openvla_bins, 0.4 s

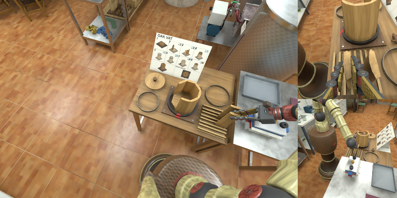R 507 101 813, -67 15 73, 36 -79 50, 14. Base. Camera 1756, 0 -44 -90

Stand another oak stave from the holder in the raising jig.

106 134 88 128 133 136 0 128 128 128
